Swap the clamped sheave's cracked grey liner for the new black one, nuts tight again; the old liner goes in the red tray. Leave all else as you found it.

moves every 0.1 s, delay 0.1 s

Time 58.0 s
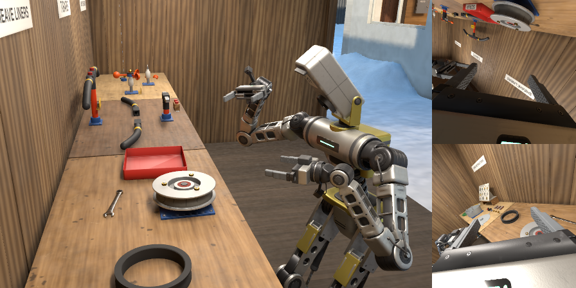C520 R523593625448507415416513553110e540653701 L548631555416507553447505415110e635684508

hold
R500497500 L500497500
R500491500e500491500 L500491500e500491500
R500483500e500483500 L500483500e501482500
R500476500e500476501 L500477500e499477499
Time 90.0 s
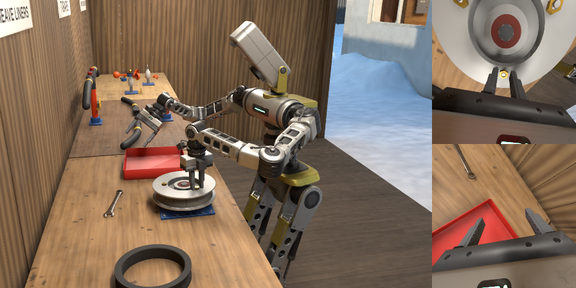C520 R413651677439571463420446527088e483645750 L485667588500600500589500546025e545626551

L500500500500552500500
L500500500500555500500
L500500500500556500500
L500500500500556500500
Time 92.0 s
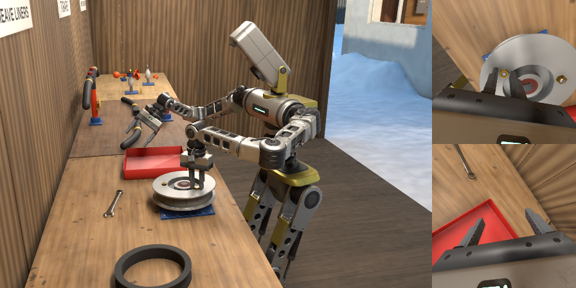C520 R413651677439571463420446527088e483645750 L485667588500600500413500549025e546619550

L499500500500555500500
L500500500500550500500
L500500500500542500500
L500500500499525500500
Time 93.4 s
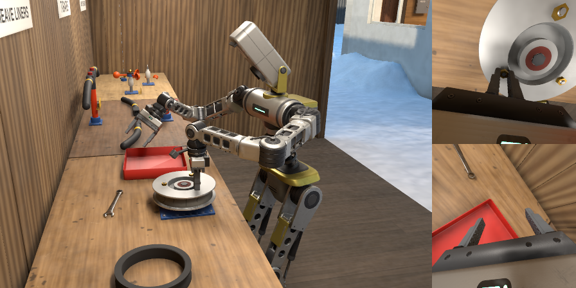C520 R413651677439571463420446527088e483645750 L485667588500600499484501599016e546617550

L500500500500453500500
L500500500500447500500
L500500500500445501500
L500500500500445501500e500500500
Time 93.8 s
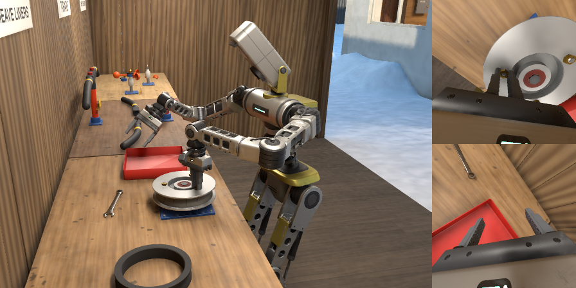C520 R413651677439571463420446527088e483645750 L485667588500600499422500563016e545618550

L500500500500444500500
L500500500500444500500
L500500500500444501500
L500500500500444501500
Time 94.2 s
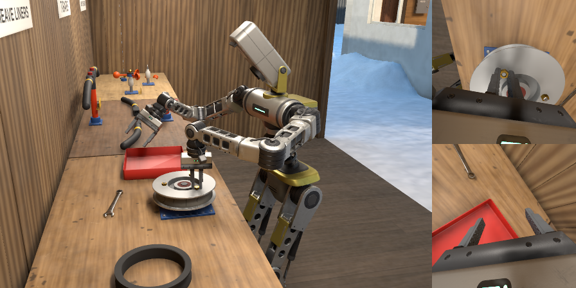C520 R413651677439571463420446527088e483645750 L485667588500600499401500484016e545619550

L500500500500445501500
L500500500500445501500
L500500500500444501500
L500500500500444500500
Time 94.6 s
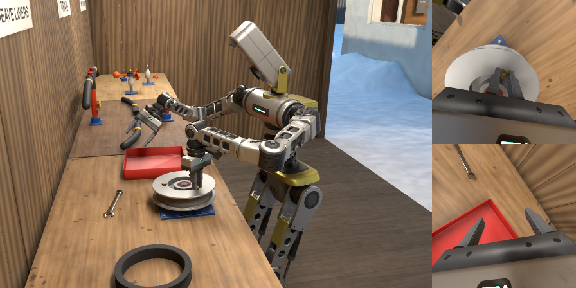C520 R413651677439571463420446527088e483645750 L485667588500600499445499416016e545620550

L500500500500444500500
L500500500500444501500
L500500500500445501500
L500500500500445500500
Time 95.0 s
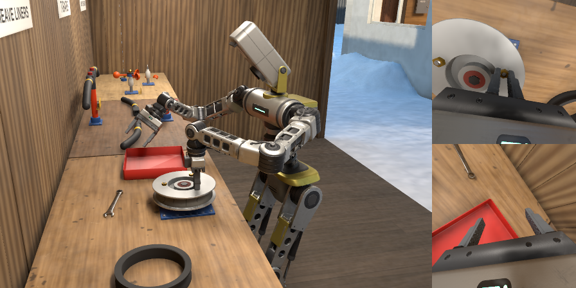C520 R413651677439571463420446527088e483645750 L485667588500600499526500403016e545622551

L500500500500444500500e500500500
L500500500500444501500
L500500500500444501500
L500500500500444500500
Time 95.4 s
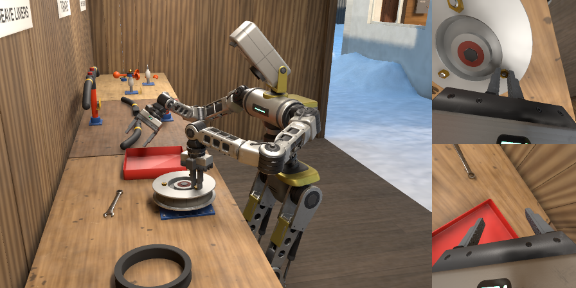C520 R413651677439571463420446527088e483645750 L485667588500600499589500455016e545623551

L500500501501445500500
L500500500500446501500
L500500500500450501500
L500500500500458501510
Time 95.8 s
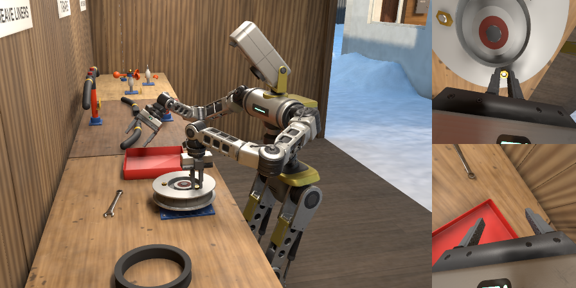C520 R413651677439571463420446527088e483645750 L485667588500600499594500534016e545625551

L500500500500475500509
hold
hold
hold
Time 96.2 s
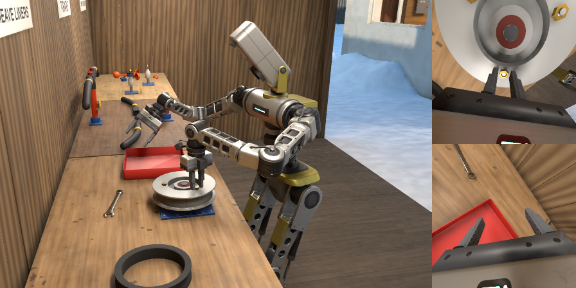C520 R413651677439571463420446527088e483645750 L485667588500600499579500561025e545626552

hold
L500500500500517500500
L500500500500536500500
L500500500500547500500
L500500500500552500500
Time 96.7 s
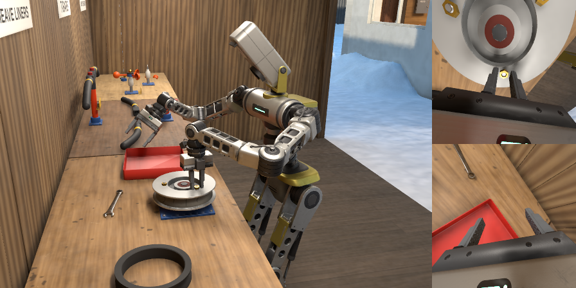C520 R413651677439571463420446527088e483645750 L485667588500600499595500530025e545625551

L500500500500555500500
L500500500500556500500
L500500500500556500500
L500500500500556500500
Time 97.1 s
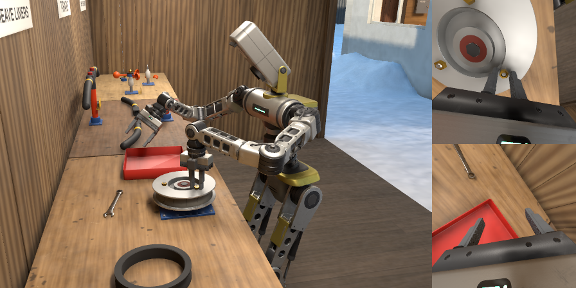C520 R413651677439571463420446527088e483645750 L485667588500600500587500450025e545623551

L500500500500555500500
L500500500500555500500
L500500500500556500500
L500500500499556500500
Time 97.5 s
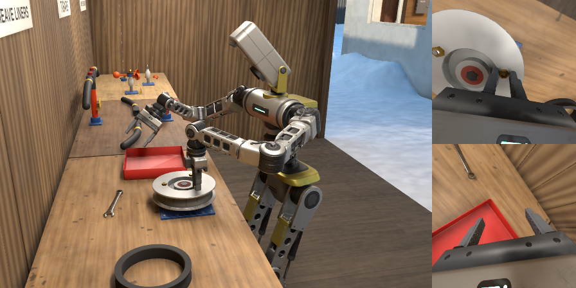C520 R413651677439571463420446527088e483645750 L485667588500600500521500402025e546622550

L500500500499556500500
L500500501500556499500
L500500500500555499500
L500500500500555500500
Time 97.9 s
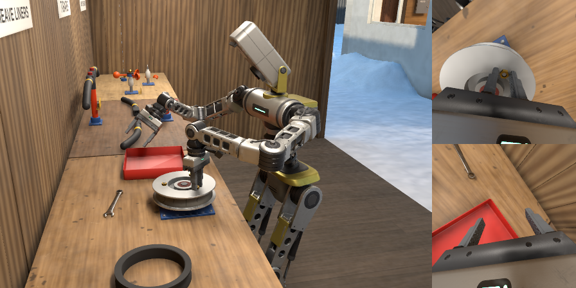C520 R413651677439571463420446527088e483645750 L485667588500600499441500419025e545620550

L500500500500556500500
L500500500500556500500
L500500500500556500500
L500500500500556500500
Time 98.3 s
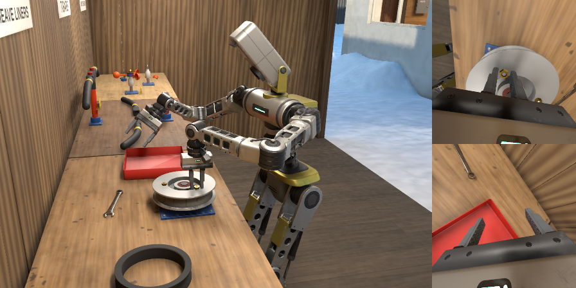C520 R413651677439571463420446527088e483645750 L485667588500600499401499489025e546619550

L500500500500555499500
L500500500500555499500
L500500500500556500500
L500500500500555500500
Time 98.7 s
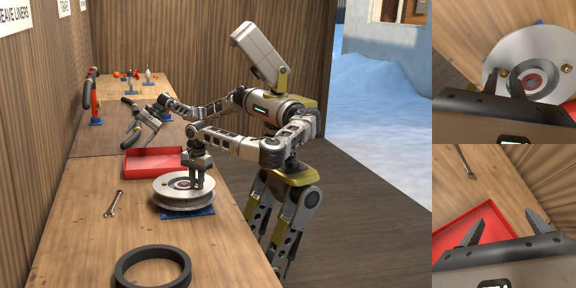C520 R413651677439571463420446527088e483645750 L485667588500600500425500567025e545618550

L500500500500550500500
L500500500500542500500
L500500500500525500500
hold
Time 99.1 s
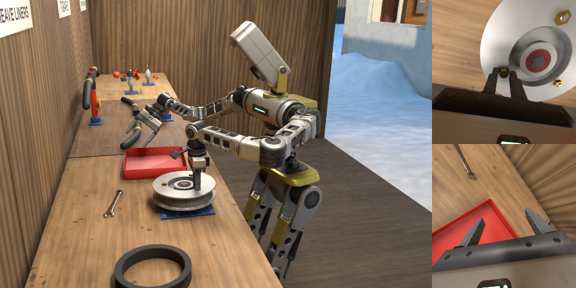C520 R413651677439571463420446527088e483645750 L485667588500600500484500599025e546618550

L500500500
L500500500500500500483
hold
hold
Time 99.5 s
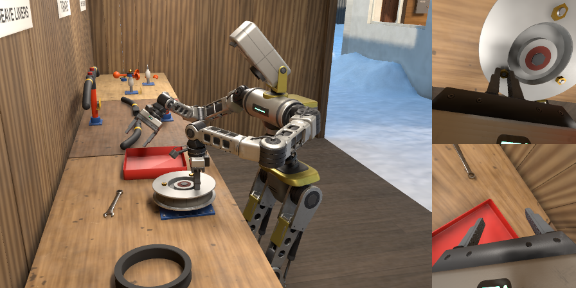C520 R413651677439571463420446527088e483645750 L485667588500600500487500599016e546617550

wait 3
L500500500500482500500
L500500500500464500500
L500500500500454500500
L500500500500449500500
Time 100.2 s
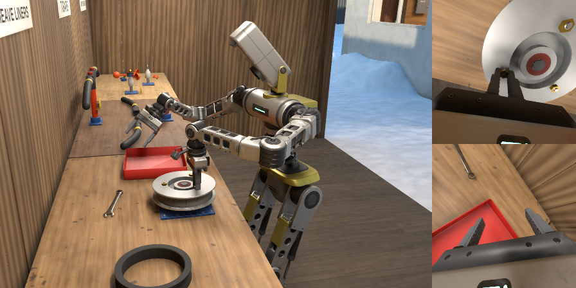C520 R413651677439571463420446527088e483645750 L485667588500600500462500592016e546618550

L500500500500446500500
L500500500500446500500e500500500
L500500500500446500500
L500500500500446501500
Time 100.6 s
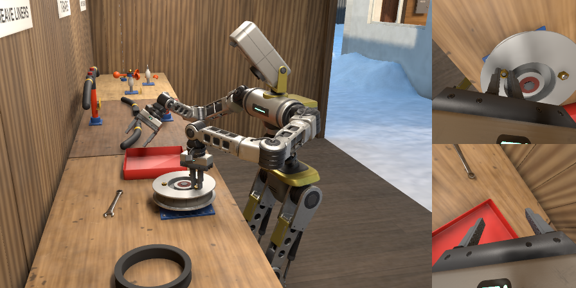C520 R413651677439571463420446527088e483645750 L485667588500600500408500538016e545618550

L500499500500446501500
L500499500500446500500
L500499500500446500500
L500499500500446501500
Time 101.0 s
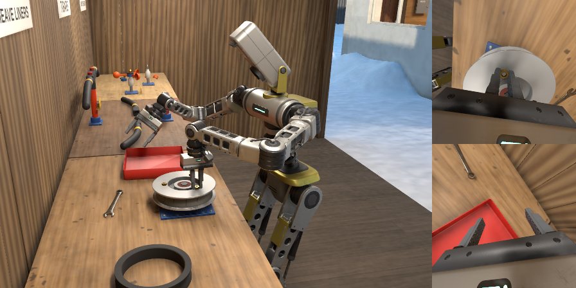C520 R413651677440571463420446527088e483645750 L485667588500600500409500459016e545619550

L500499500500446501500
L500499500500446500500
L500499500500446500500
L500499500500446501500
